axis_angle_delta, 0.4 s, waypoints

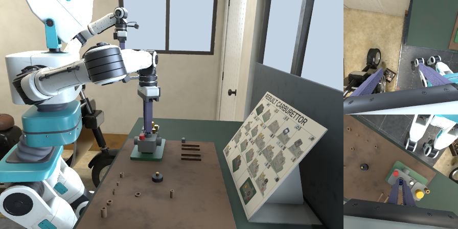R 406 -171 124, 0 0 -100, -14 99 0, 12. L 337 414 318, 0 0 -100, 0 -100 0, 128. Base. Camera 293 -1062 455, 21 93 -29, 98 -22 2

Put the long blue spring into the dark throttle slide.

right position: 0.0 0.0 -0.7; rotation: 0.51 -0.81 -0.29 0.1; gripper: 2.2
left position: 0.0 0.0 0.0
base: 0.0 0.0 0.0
